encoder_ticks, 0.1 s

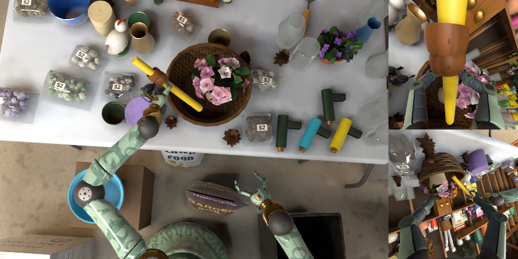R joints 109 15 -93 94 104 -29 -81, 427 174 259, 16 85 -50, -94 28 18, 54, tips 0 -32 97, 0 32 97. L joints 88 97 -77 95 -140 39 12, 439 564 252, 79 51 -34, 59 -45 67, 15, tips 0 10 93, 0 -16 95. Torso joints 269. Camera 259 225 1389, 13 14 -98, 75 -66 0
3293,2224,990,3114,3232,1715,1123,54,0,-32,97,0,32,97,3053,3147,1170,3128,451,2487,2187,15,0,10,93,0,-16,95,269

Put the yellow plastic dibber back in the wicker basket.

3293,2223,990,3113,3232,1714,1122,54,0,-33,97,0,32,97,3047,3134,1171,3108,461,2494,2172,0,0,-18,72,0,26,43,269
